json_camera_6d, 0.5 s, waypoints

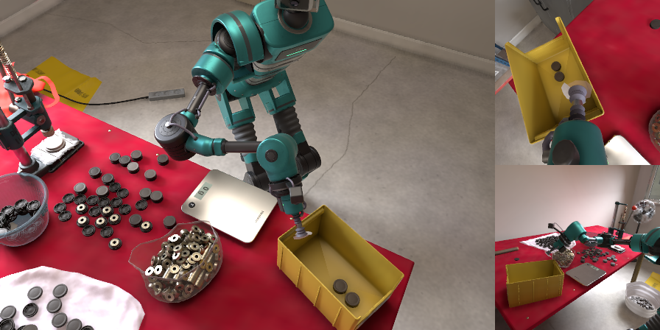R 115 148 874, 30 95 11, -90 32 -29, 0. Camera 935, 0 -65 -76
{"arm": {"position": [0.115, 0.148, 0.874], "rotation": [0.311, 0.010, -0.950, -0.901, 0.321, -0.292], "gripper": 0.000}}

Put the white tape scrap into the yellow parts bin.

{"arm": {"position": [0.169, 0.221, 0.907], "rotation": [0.388, 0.106, -0.915, -0.866, 0.381, -0.324], "gripper": 0.000}}
